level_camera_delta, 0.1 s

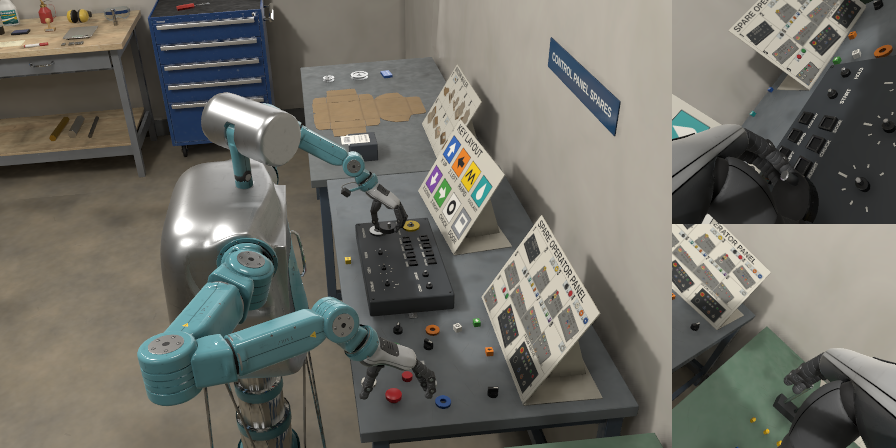R 53 985 988, 0 100 0, 100 0 6, 96, tips 15 -12 123, 21 106 124, 4 106 125. L 89 1185 1886, 1 100 -1, -95 1 30, 46, tips 16 -14 125, 24 -75 125, 6 -76 126. Base. Camera 1304, -3 53 85, 100 6 0

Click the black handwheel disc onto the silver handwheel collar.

Rt500500500i500500500m500500500 L492504521501504500485t501494500i499502499m500503499 B500500500
